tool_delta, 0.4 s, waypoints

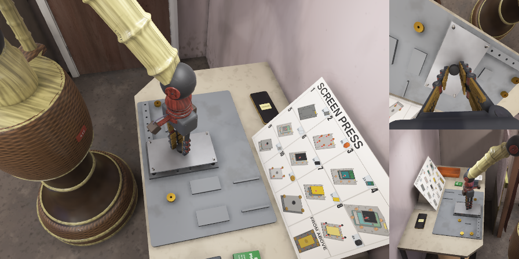R -29 708 435, 0 100 0, -66 0 75, 28. Base. Camera 779, 1 82 58, 100 -2 0

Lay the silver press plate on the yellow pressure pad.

R503499499500500500491 B500500500
